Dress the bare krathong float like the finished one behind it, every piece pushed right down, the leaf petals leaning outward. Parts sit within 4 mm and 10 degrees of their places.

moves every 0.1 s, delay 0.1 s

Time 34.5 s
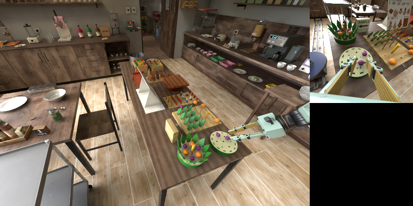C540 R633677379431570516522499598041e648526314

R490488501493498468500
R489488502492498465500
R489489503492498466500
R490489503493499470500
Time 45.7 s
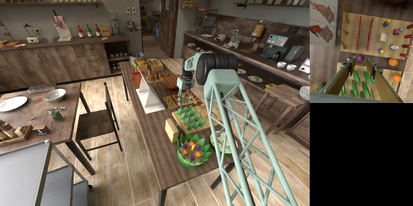C540 R563684472500600499594500533042e558554364

hold
hold
R500500500
hold
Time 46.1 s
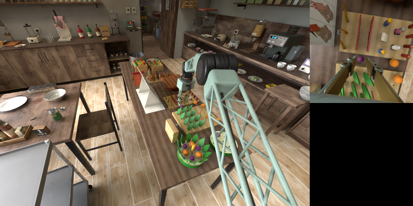C540 R563685472500600500594500533042e558554363

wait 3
R499508500
R499516500
R499520500
R500515499500500500483
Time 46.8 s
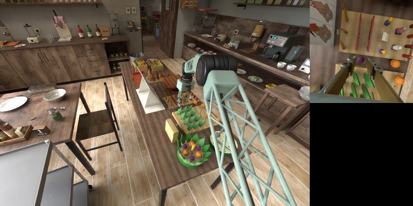C540 R563688472500600500594500533042e558555364

R500509500
R500505500
hold
hold
